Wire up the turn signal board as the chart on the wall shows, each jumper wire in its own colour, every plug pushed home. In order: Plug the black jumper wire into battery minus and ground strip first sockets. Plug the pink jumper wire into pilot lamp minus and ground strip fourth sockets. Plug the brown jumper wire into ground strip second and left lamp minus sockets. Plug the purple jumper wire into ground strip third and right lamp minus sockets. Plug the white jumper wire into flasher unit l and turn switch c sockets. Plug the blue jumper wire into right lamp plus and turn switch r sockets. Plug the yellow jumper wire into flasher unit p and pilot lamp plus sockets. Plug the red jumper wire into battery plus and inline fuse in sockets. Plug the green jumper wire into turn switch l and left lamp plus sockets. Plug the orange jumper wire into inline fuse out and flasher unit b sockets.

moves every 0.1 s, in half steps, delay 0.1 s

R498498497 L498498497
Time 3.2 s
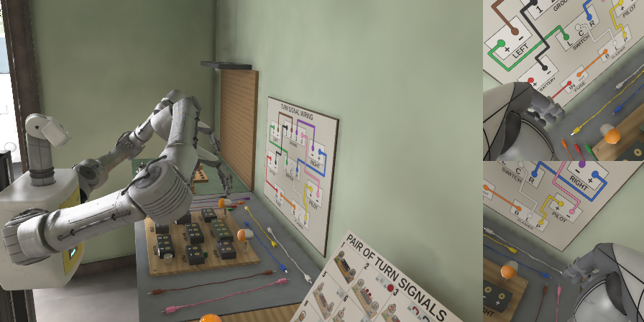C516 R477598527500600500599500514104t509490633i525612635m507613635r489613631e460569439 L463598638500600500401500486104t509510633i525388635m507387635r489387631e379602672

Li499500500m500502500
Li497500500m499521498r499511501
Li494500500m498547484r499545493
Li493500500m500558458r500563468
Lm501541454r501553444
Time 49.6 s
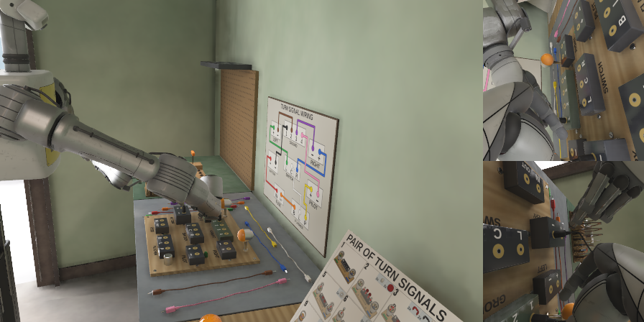C516 R478643597543574552428494569021t514525634i516576635m507547575r489543568e460572477 L441640606543575550423502564020t515474634i516424635m507453574r489455567e338600658

R487474482m500499504 L487474482m500500506r500502504
R493486490r500500502 Lm500501504
Rm500501502r500500501 L496496495m500500502
Lm500500501r500500501
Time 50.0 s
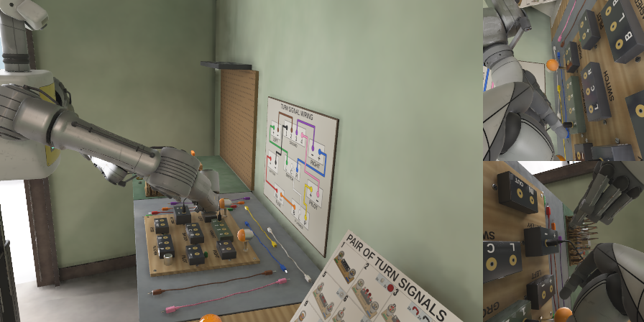C516 R476640594543574552427493569021t514524635i516577636m507546579r489543571e461569474 L439637604543575551423502564021t514475634i516423635m507453580r489457571e339600658

Rm500501502
L499498498
hold
R498492494498500501500 L501496494500502500500
R498484484495500504500 L503494490500506500500
R499468471492502509500 L508488484502512499500
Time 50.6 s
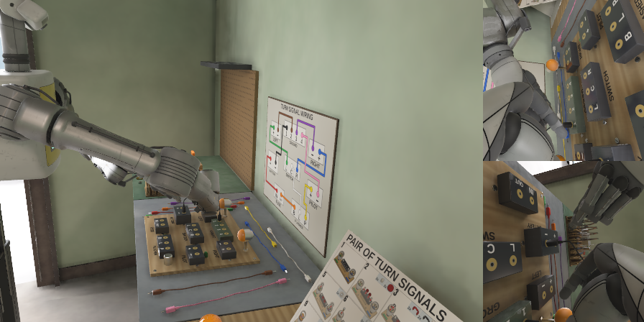C516 R476639594542574552428493569022t514524635i516577636m507547580r489543571e462567474 L439636604544575550424502564021t514475634i516423635m507453580r489457571e340599659

R496454458488504511500 L512482476502520499500
R496444444483506515500 L519476469502526499500
R495442429479506518500 L523474461500532500500
R497450418478506521500 L527472455500536500500
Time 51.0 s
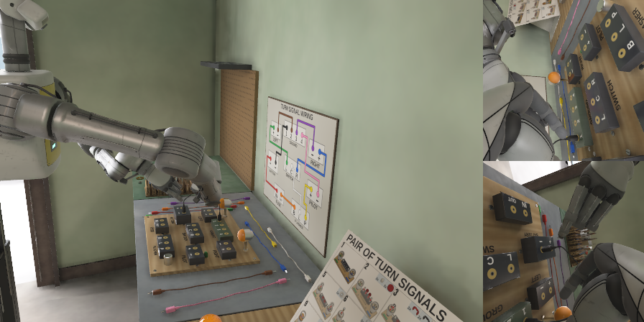C516 R475630584537582543430494572022t514524635i516577636m507547580r489543571e467547469 L443633599551574544434501575021t514475634i516423635m507453580r489457572e346595661

R497462411477506522500 L530474453500540500500
R494482408478508524500 L532478449500540500500
R493496403479508523500 L535480450502540499500
R494508400481506521500 L535482450500540500500
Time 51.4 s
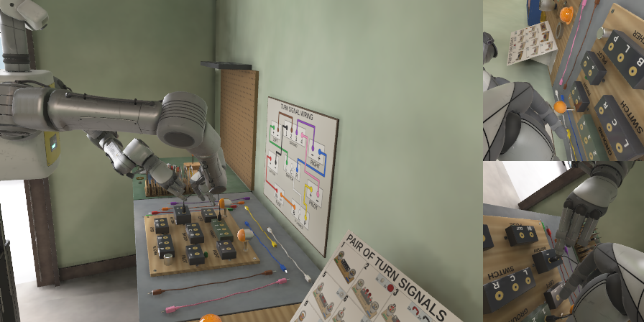C516 R474625566525593528435495576022t514524635i516577636m507547580r489543571e467532461 L450628588562573529457501590021t514475634i516423635m507453580r489457572e357586665

R494510400481506521500 L535484450500540500500
R495512402479506523500 L537484448499540498500
R495514402479508523500 L535484447499542498500
R495514402479508523500 L537484448500542500500
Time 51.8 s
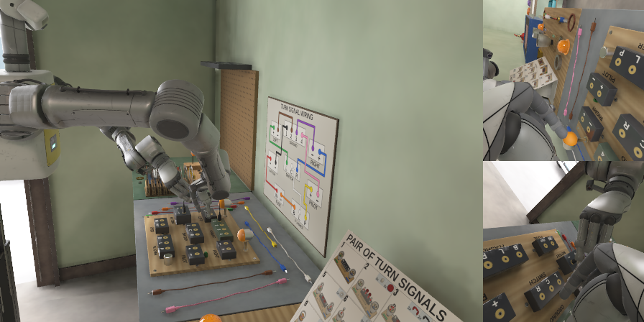C516 R472627545512598514440495580022t514524635i516577636m507547580r489543571e465527452 L458625577568573510485500599021t514475634i516423635m507453580r489457572e371576666

R494514400481506521500 L537484448500540500500
R494514400482506523500 L537484448500540500500
R495516399482508523500 L537484448500542500500
R496520404482508523500e493510473 L537482448500540500500
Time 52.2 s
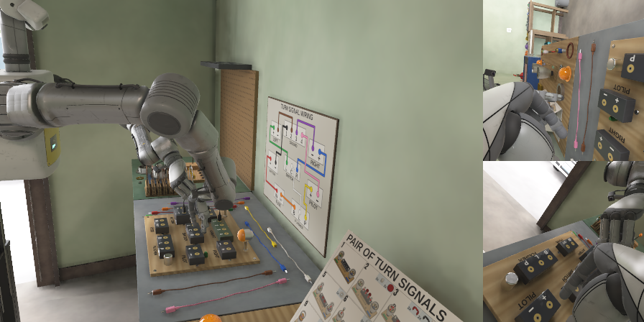C516 R471631524496600502445496583022t514524635i516577636m507547580r489543571e463525444 L466622566569572491514500599021t514475634i516423635m507453580r489457572e390559662

R496526406482508526500t501502500i500498500e492526469 L536482451500538500500
R495536409482508526500t501505500i500495500e494546475 L535484452500538500500
R497550411482508526500t501506500i500494500e492560476 L534482455500536500500e609350398
R497562415482508526500t501506500i500494500e496566491 L534482458500536500500
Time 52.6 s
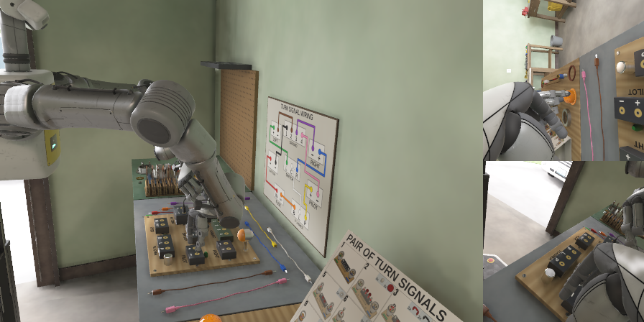C516 R469637505478597491450497587017t515527635i517574636m507547580r489543571e461532437 L474619554564571471541500591021t514475634i516423635m507453580r489457572e411532648

R495572419483508527500t500505499i500495499m500500499e495580496 L530484460500534500500
R496568431485508523500t501511497i501488497m500500497r500500498e495578504 L527480465500530500500
R493564443487506519500t500501499i500497499m499500500r500500501e497578510 L519488471500526500500
R496546461489504515500t499498501i499502501r500500501e499556518 L515488479500520500500
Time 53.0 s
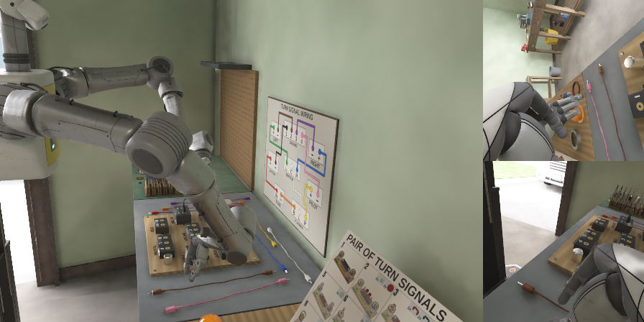C516 R468651488460590482456498590003t516537633i517564634m507547578r489543570e460547436 L480616546556571458560500580021t514475634i516423635m507453580r489457572e423516628

R495534474492504509500m500500502r500500501 L508494487500514500500
R498516487495502504500 L502494493500508500500
Ri500501500
R497498500
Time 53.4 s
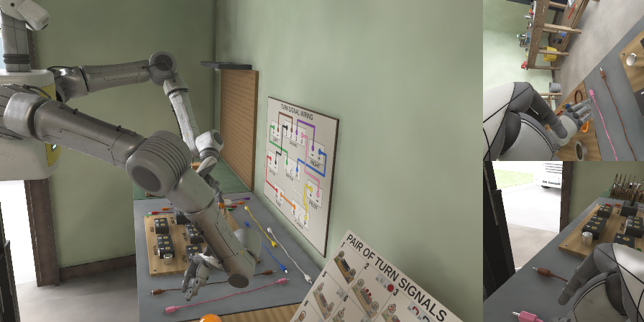C516 R468657483453586479458499591009t516532635i516569636m507547580r489543572e459552437 L482614543552571453567500574021t514475634i516423635m507453580r489457572e426515622

hold
hold
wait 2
R496498505498500501500 L497500502
L496500505
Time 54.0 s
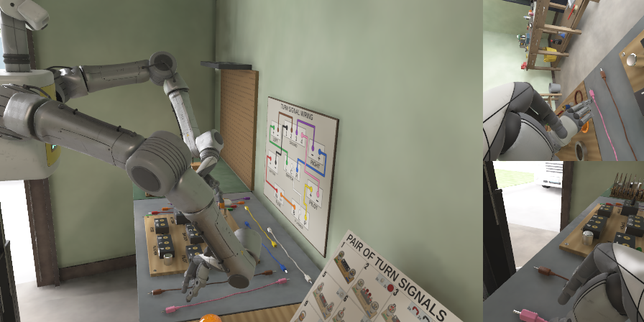C516 R468657483453586479458500591010t515532635i517569636m507547580r489543571e459552437 L482615543552571453567500574021t514475634i516423635m507453580r489457572e426515622

R497498502500500500500
L497498502
hold
R496498501
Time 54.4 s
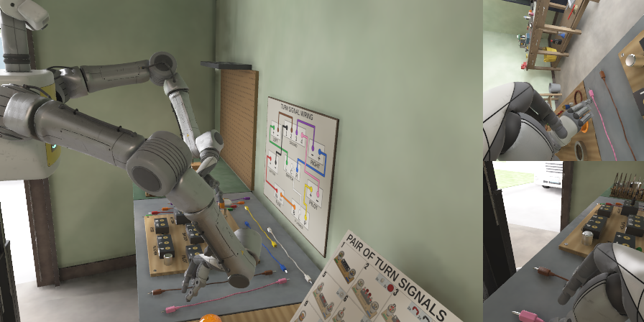C516 R468657483453586479458499591010t515532635i517569636m507547580r489543571e459552437 L482615543552571453567500574021t514475634i516423635m507453580r489457572e426515622

R489502498
R478508494
R466516488
R460522482
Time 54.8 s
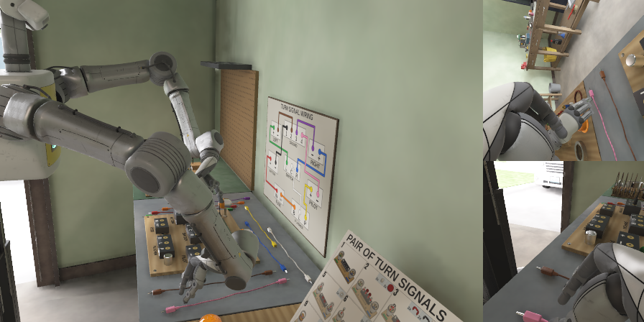C516 R464660481453586479458499591010t515532635i517569636m507547580r489543571e459553436 L482615543552571453567500574021t514475634i516423635m507453580r489457572e426515622

R464524484
R476522491497500500500t500503500i500498500
R485516496t501506500i500495500
R492510499500500500500t501506500
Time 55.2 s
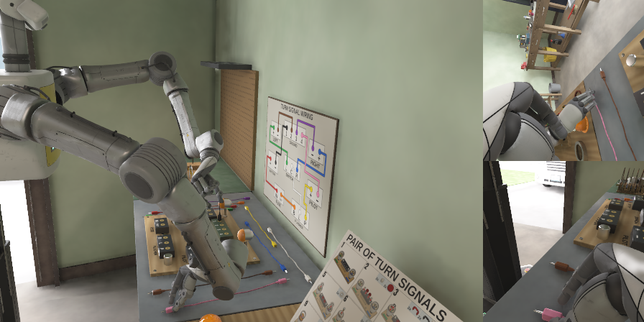C516 R459664479453586478458501591006t516535635i517567636m507547580r489543571e457555434 L482615543552571453567500574021t514475634i516423635m507453580r489457572e426515622

R496504501t501506500i501494500
Rt501506500i501494500
Rt500502500i500497500
Rt501509497i501492497m500500499r500500499
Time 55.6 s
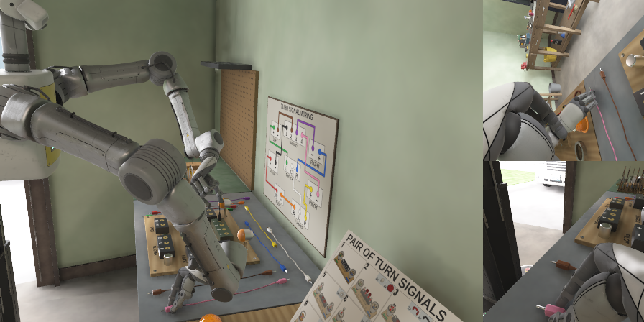C516 R459665479453586478458500591001t516537636i517563636m507547580r489543571e457556434 L482615543552571453567500574021t514475634i516423635m507453580r489457572e426515622

Rt502517494i503485494m500500496r500500497
R497494502t503522491i504481491r500500497
R500484503t502521492m500500496r500500497
R504468505t502519493i502483493m500500497r500500497
